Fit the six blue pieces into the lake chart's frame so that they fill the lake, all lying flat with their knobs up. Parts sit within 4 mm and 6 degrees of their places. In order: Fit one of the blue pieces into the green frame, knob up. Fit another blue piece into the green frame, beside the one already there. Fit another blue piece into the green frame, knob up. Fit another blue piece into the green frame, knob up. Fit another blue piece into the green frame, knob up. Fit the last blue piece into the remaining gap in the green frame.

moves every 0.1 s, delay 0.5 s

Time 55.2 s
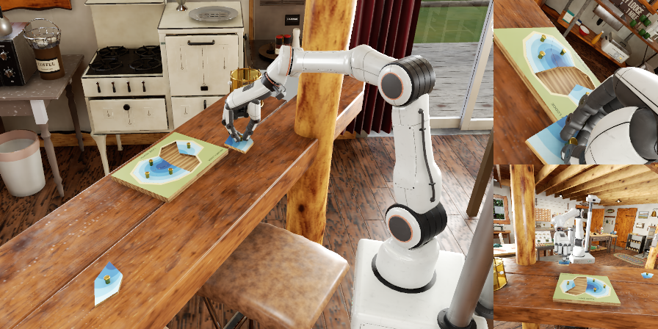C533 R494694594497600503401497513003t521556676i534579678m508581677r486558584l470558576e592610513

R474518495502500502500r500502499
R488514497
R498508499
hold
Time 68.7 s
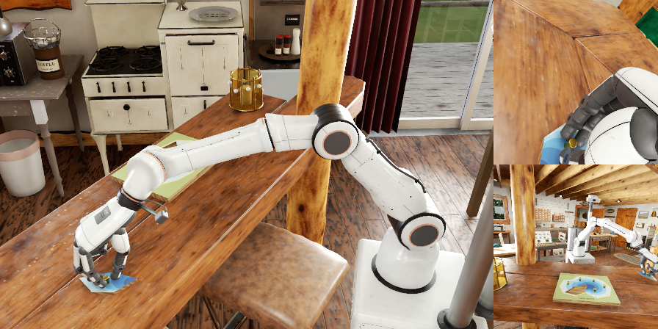C533 R419711459497600498411496455009t521551677i534580679m509581679r486557594l470555584e549628487

Rt501513496i498491497m499492497
R502500501r500500496l501501496
R502494502r500500496l501501496
R502485506500502500500r500500496
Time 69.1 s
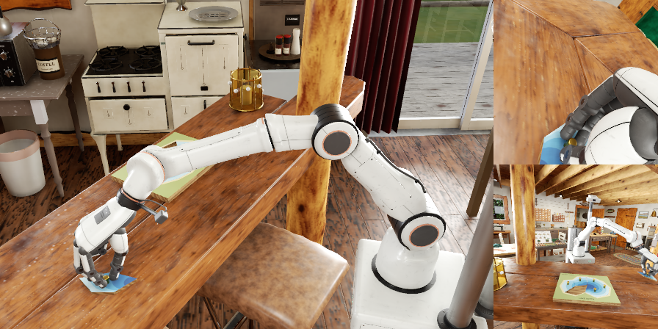C533 R419711459497600498411496455006t521553677i534579679m509580678r486557594l470555584e549628487

R503474516500505500500r500501496l500501497
R504468528499509500500r500501496l500501497
R505469542499513500500
R507474551500515499500r500501496l500501497
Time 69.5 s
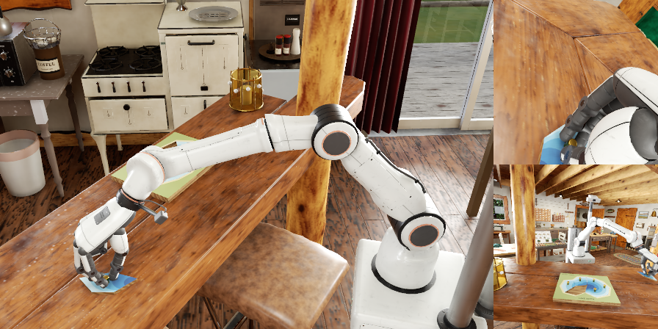C533 R419711459497600498411497455003t521553676i534577678m509578678r486557589l470556579e550628487

R508479557500517499500
R508483557500518499500
R508488558501518499500r499502498l500501499
R508490559501518499500
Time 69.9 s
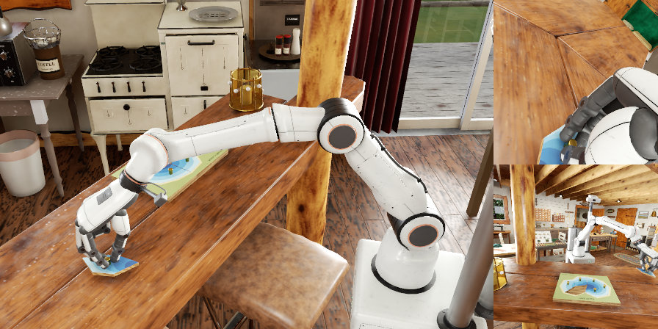C533 R420699470497600497406496467003t521553677i534577678m509578678r486558584l470558575e554624490

R508491559500518499500
R508493560500519498500r500502499
R507495559501519499500
R507496560501519499500
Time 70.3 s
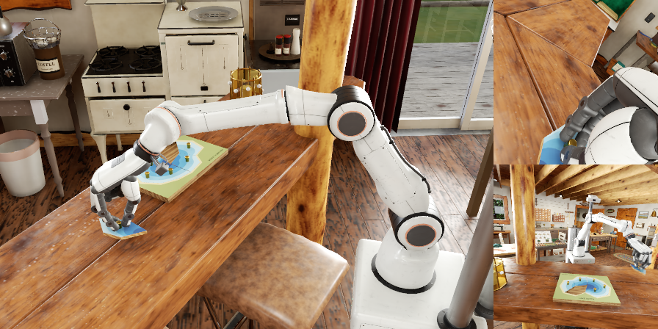C533 R423693491497600497401497489003t521553677i534577678m509578678r486558581l469559573e559621494

R508497559501518499500
R508498560501518499500
R508500559500518499500
R507502558500518499500
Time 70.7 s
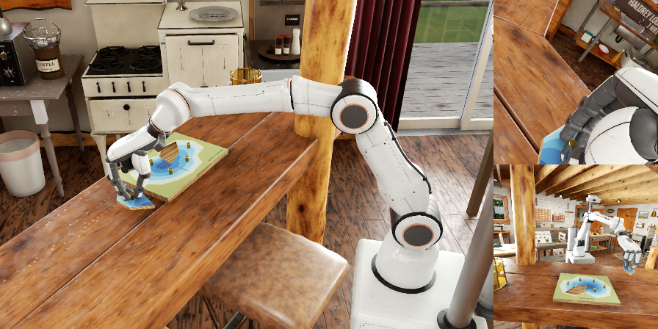C533 R426689516498600497401499517003t521553677i534577678m509578678r486561580l469560573e562619499

R507503559501519499500
R508505559501519499500
R508506557500518500500
R507508559500518500500
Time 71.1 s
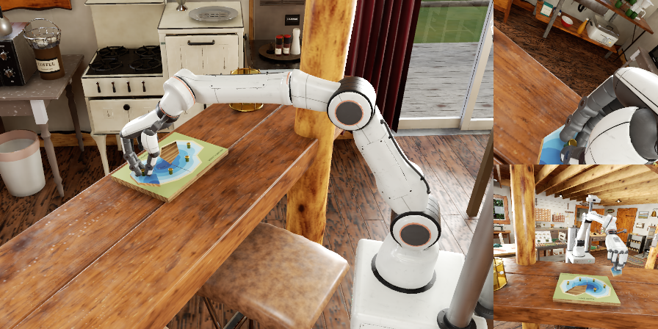C533 R429689542498600496410500543003t521553677i534577678m509578678r486561580l469559573e562620504

R507510558501518500500
R507513555501518500500
R506517548501515500500
R505521541500513499500
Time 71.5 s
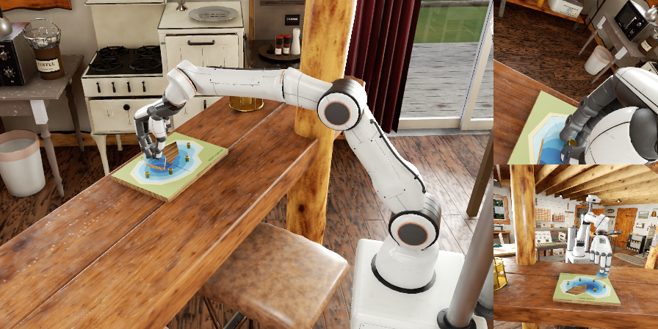C533 R432690567498600496425502566003t521553677i534577678m509578678r486561580l469559573e558624511

R503519524501508500500
R502514510501504500500
R502506502
R501502500
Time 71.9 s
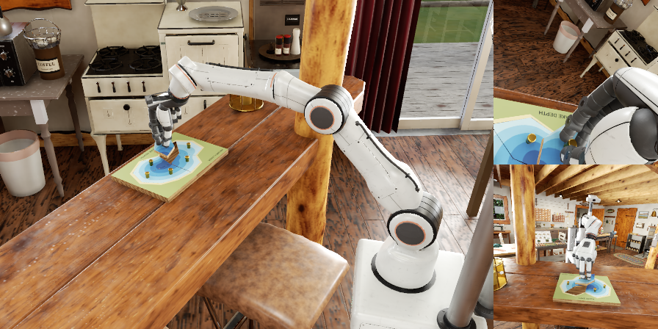C533 R436697594497600495447502585003t521553677i534577678m509578678r486561580l469559573e551634522

hold
hold
hold
hold
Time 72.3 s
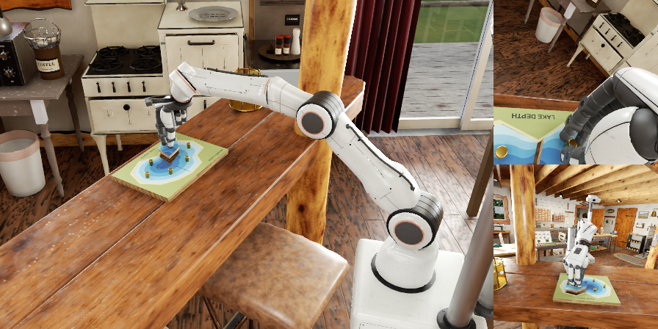C533 R437703601497600495454503589003t521553677i534577678m509578678r486561580l469559573e549638525

R501499498
R500499497
hold
hold
hold
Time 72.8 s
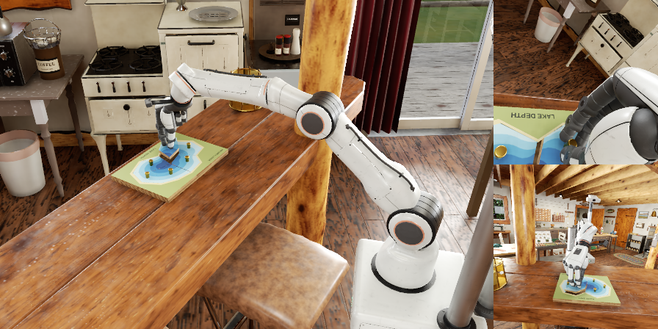C533 R437703601497600496454502589003t521553677i534577678m509578678r486561580l469559573e548639525

R501501499500498500500
R501503500500497499500
R501504500
R501504500
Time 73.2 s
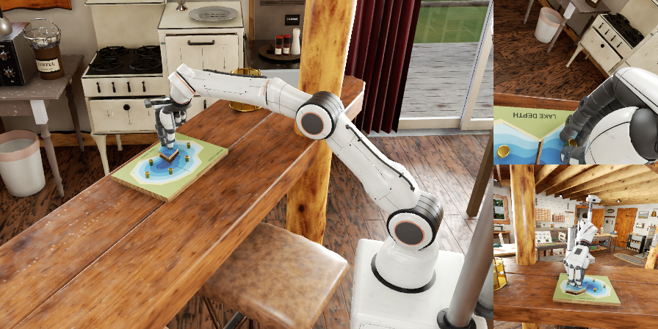C533 R436703601497600496454502589003t521553677i534577678m509578678r486561580l469559573e548639525

R502502501
R502501503
R502502502501500500500
R501503500502500500500t500513496m500495498
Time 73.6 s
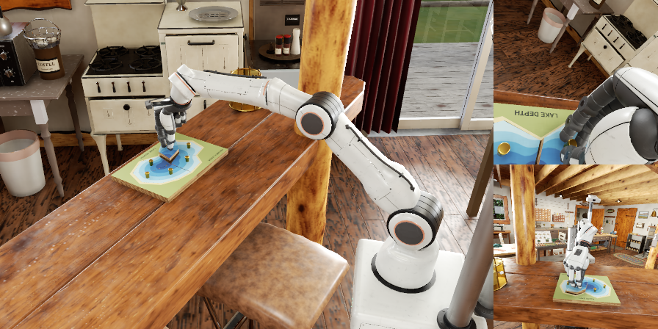C533 R436704601498600496452503588003t521553677i534577678m509578678r486561580l469559573e548639525

R501504498503500500500
R501503497504500500500
R501503497504500500500
R500502497503500500500
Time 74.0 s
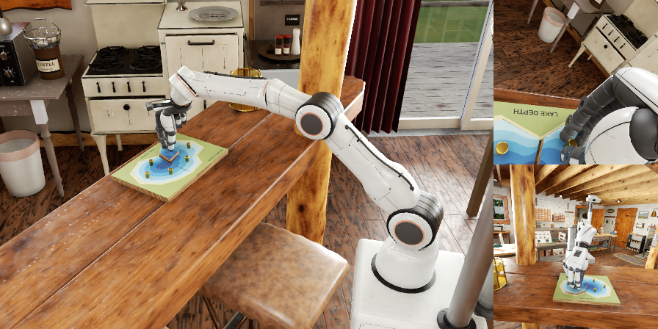C533 R436706602498600496452503588003t521553677i534577678m509578678r486561580l469559573e548639526

hold
R501500499
hold
hold
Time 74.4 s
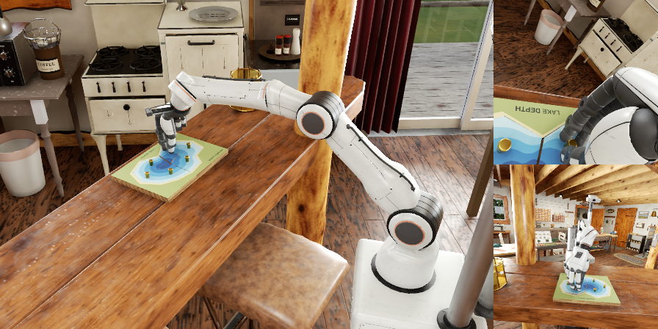C533 R436708601498600501452499588003t521553677i534577678m509578678r486561580l469559573e548638524

Rt500507498i499497499m500498499
R501499499t500499500i500499500m500499500
R501498499i500501500m500501500
R501496500t500498500i500501500m500502500
R501490499t500498500i500502500m500502500
R502482499t500498500i500503500m500503500
R506466497500499500500t500494500i500509500m500507500r500497504l501498503
R511453494500498500500t501500500i500503500m500502500r500496505l500498504
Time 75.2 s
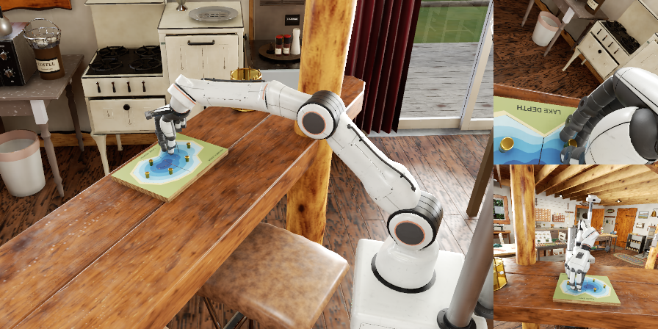C533 R436708601499600502452497588006t521551677i534578679m509579679r486561580l469559573e549637523

R521444487500496500500t501496500i500507500m500505500r500497509l501497508
R529442482500493499500t501492500i500509500m500509500r500499506l500499505
R535449479500492499500t500485500i500515500m500515500
R534464479500493499500t500486500i500514500m500514500r500500503l500500502
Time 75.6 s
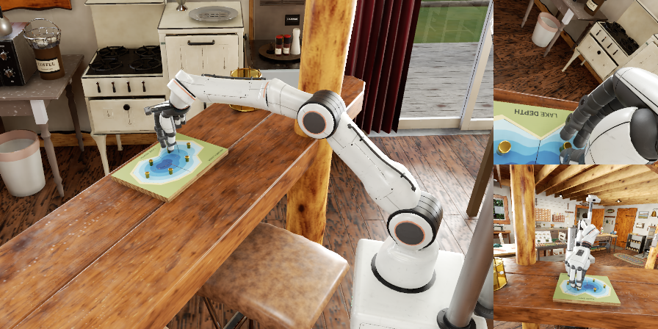C533 R437701600499600502451497587013t521549677i534582679m509583678r486560580l469559573e550636523

R526476484499495500500r500500503l501500502
R517484490499496499500r500500503l501500502
R507494496r500500503l501500502
hold
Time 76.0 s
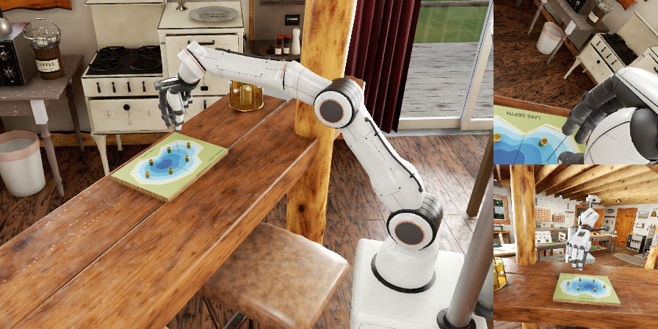C533 R446680595498600503445497584027t522543677i534591678m509591678r486557589l469556580e558627519

Rl500499502
hold
hold
hold
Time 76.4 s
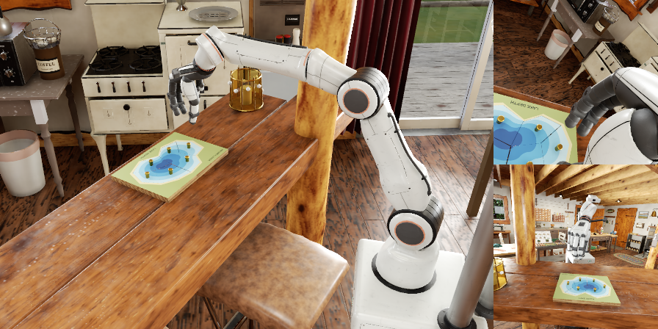C533 R455671589498600503439497579050t521531677i534602678m509602678r486557592l470556582e570618513

hold
hold
R502499499
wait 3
R501499500
hold
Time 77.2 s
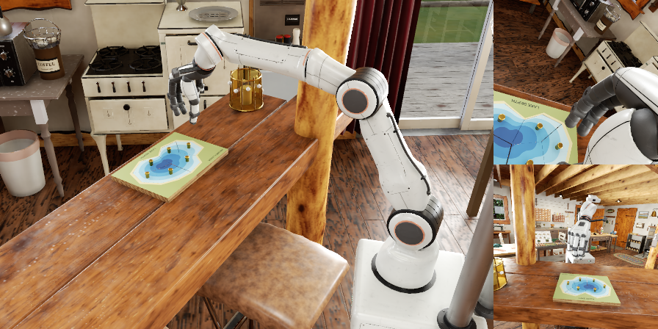C533 R455671589499600502439498579050t521531677i534602678m509602678r486557594l469555584e570618513

hold
hold
hold
hold
